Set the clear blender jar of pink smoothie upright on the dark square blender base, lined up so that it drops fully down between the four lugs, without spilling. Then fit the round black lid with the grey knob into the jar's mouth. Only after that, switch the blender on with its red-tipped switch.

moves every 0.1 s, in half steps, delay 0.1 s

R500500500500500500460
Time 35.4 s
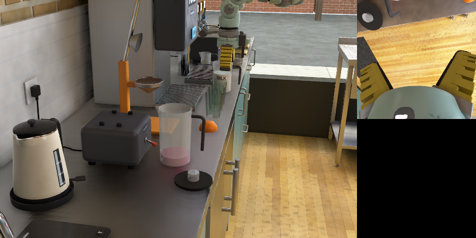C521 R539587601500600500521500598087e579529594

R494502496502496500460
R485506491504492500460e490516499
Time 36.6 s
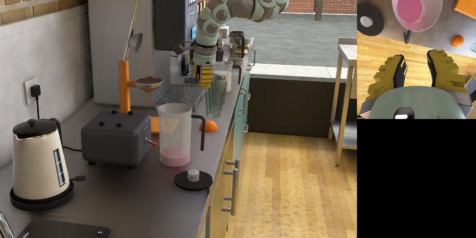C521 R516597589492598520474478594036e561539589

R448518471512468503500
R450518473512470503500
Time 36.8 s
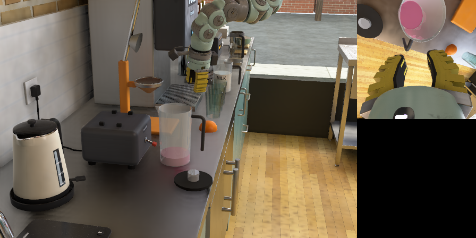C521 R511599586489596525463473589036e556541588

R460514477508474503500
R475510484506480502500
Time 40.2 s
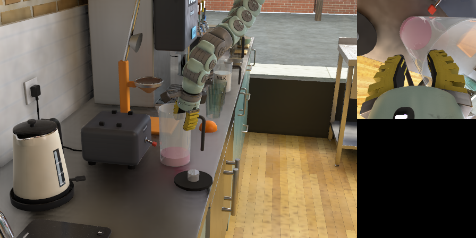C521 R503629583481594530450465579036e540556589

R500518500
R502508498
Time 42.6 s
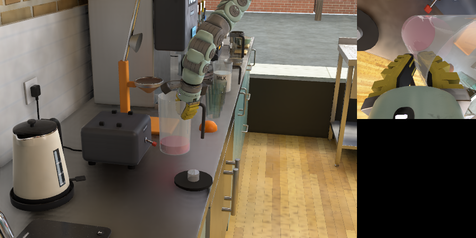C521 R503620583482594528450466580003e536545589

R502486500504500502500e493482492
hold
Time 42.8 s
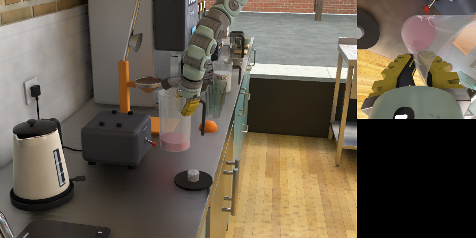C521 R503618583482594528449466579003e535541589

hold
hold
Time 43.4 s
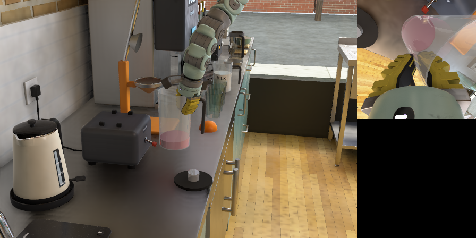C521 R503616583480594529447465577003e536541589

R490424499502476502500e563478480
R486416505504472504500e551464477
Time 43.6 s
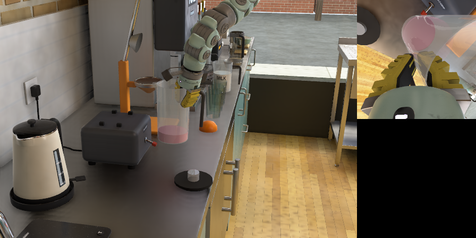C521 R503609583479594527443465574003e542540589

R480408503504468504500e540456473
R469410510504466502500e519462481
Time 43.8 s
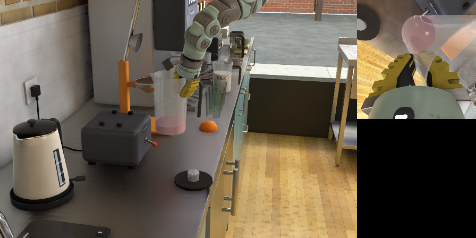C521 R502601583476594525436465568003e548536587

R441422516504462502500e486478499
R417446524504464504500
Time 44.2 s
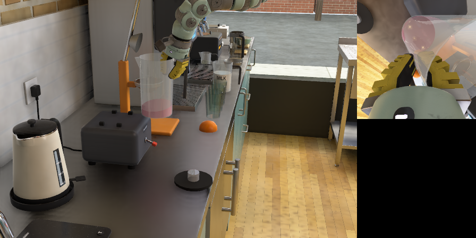C521 R490588587472594520421465551003e546531586

R392496527500474504500
R390494527498474506500
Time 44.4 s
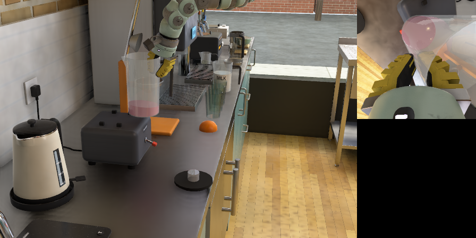C521 R479588590470594517416466543003e536530590

R399496525498476504500e404482561
R415498522498480504500e411476552
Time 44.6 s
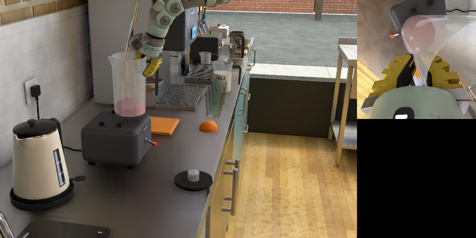C521 R469589593469594515413466535003e525529597

R439504512500486504500e430474535
R462506507e451476517
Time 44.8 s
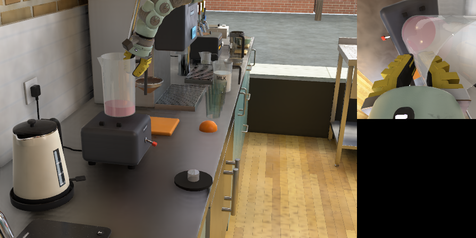C521 R461589596468594512411466529003e515526603

R484504499e480490503
R492496495498500504500e498498498
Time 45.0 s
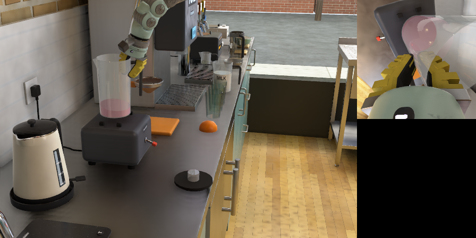C521 R458591597468594512410466528003e509523605

Re508506495
hold
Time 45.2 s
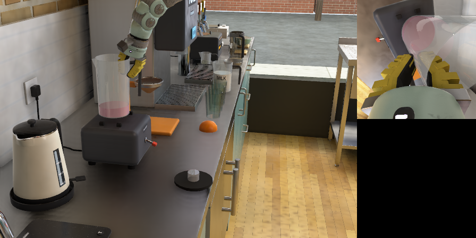C521 R458591596468594511410466528003e508523606

R498494498500500504500
R500498500
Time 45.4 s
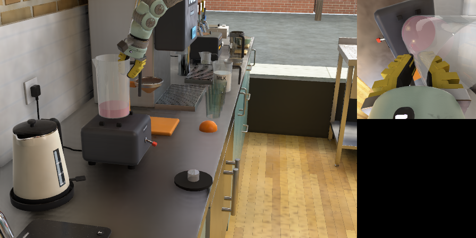C521 R458591596468594511410466528003e508523606

R502502500
R502506500
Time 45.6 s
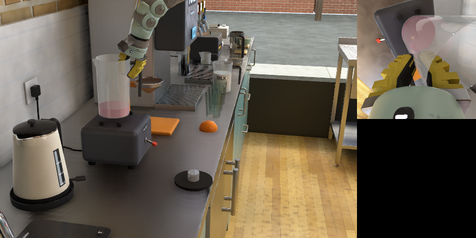C521 R458591596467594511411465528003e509523606

R502504500
R502504500
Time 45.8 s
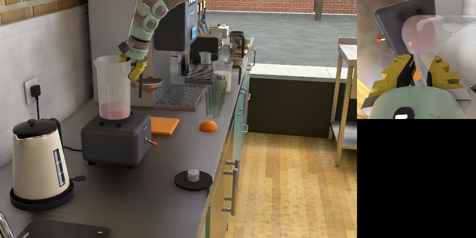C521 R459592596467594511411465528003e509524606

R500506500
R498506500
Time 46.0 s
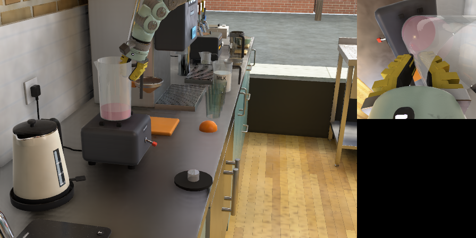C521 R459593597467594511410465528003e510525606

R496506498
R496506498
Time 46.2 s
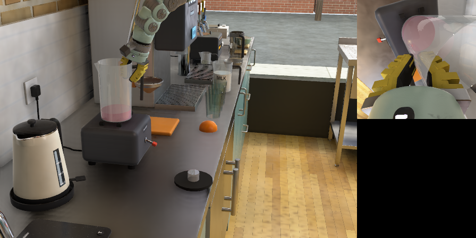C521 R459595597467594511410466528003e509525606

R496506496
R500508500
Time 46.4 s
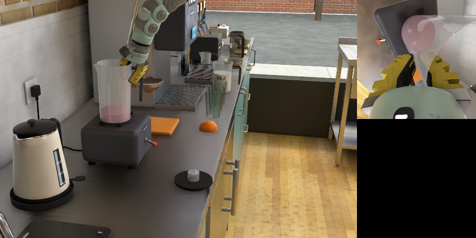C521 R459595596467594511411465528003e508524606

R498508500
R496506498
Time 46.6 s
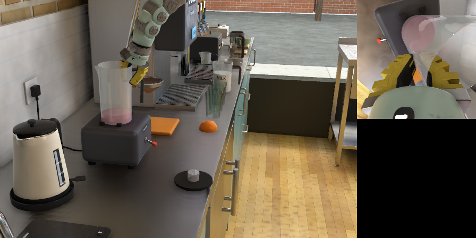C521 R459597597467594511410466528003e507524605

R496510498
R502496500
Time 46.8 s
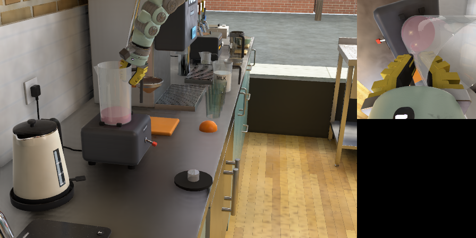C521 R459597597467594511411465528003e507524605

R504494500
hold
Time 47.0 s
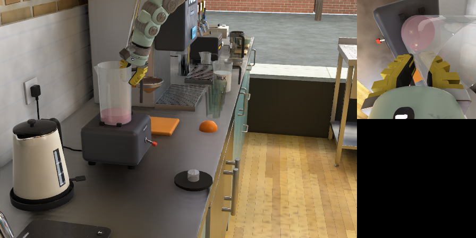C521 R459597597467594511411465528003e506523605

R494496496
hold
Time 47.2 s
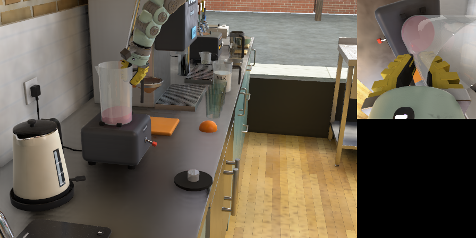C521 R460597597467594511411466528003e507524605

hold
R496500498500500500540
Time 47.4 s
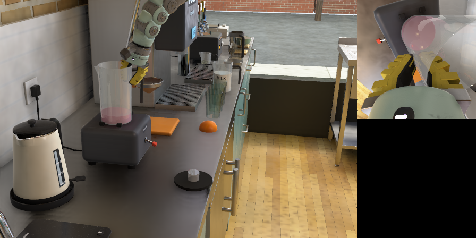C521 R459597597467594511411465528003e507524605

R494500498500500500540
R496500498500500502540
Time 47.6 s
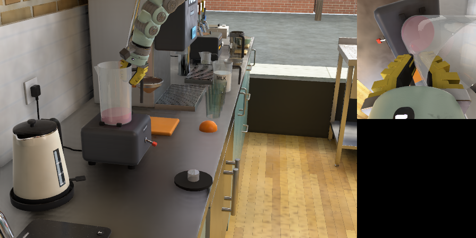C521 R459597597468594510410466528003e506523605

R500500498500500504540
R498500500500500504540
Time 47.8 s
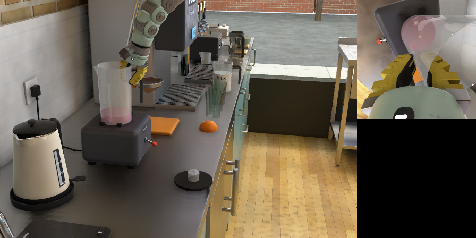C521 R459597597468594511410466528003e506523605

R498500498500500502540
R498500498500500502540
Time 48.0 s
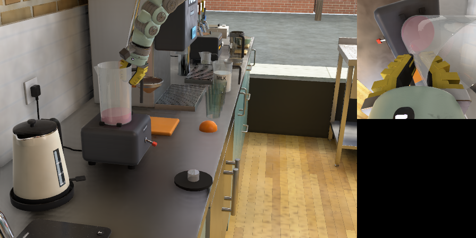C521 R459597597467594511410466528003e506523605

R500500498500500502540
R502504500500500500538
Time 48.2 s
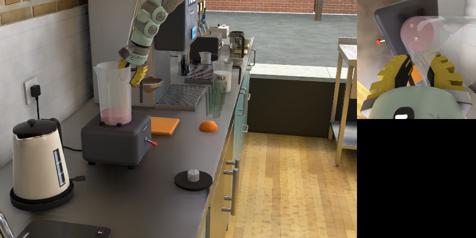C521 R458596596467594511411465528021e506523605

Re506508500
hold
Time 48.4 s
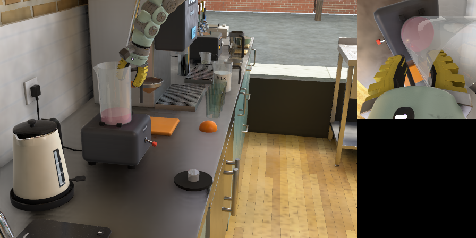C521 R459597596467594511411465528038e506523605

hold
R498498500500500502500
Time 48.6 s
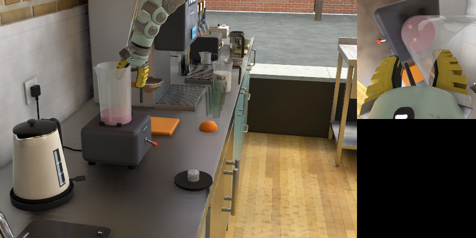C521 R459597596467594511410466528053e507524605

hold
R502494500
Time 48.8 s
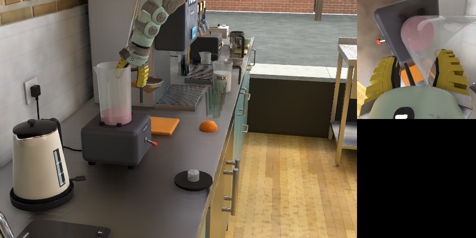C521 R459597596467594511411465528055e507524605

R502476498e511492509
R508458495e521490511
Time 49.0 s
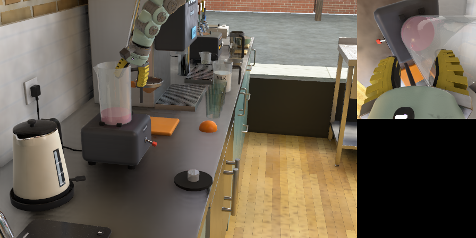C521 R459596597467594511411465528055e508525605

R513442491
R517438491498500498500
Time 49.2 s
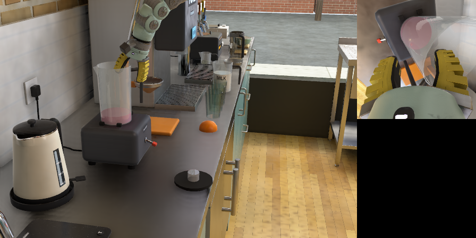C521 R460591596466594511411465528055e510523606

R517442491494502500500
R523464486492502501500e536488492
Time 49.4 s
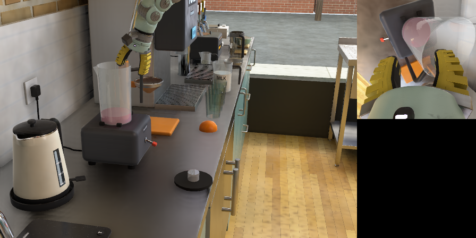C521 R462585595466594510411465529055e514522606

R529482478490504501500
R524486474490504501500
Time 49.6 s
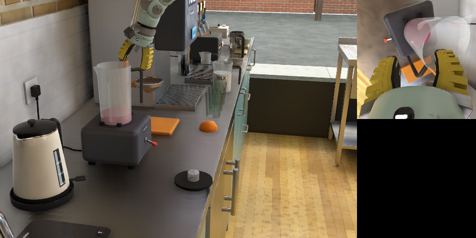C521 R464582593466594507411466531055e518521605

R527488478488504501500
R527490482490504501500
